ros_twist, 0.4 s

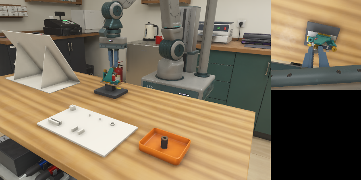R 412 -129 146, 0 0 -100, 30 -96 0, 11. Base. Camera 1090 414 353, -79 -50 -36, -54 84 1

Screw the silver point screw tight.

twist: {linear: {x: -0.002, y: 0.001, z: 0.000}, angular: {x: -0.01, y: 0.00, z: 0.52}}
gripper: {position: 0.023}
cmd_vel: {linear: {x: 0.000, y: 0.000}, angular: {z: 0.000}}
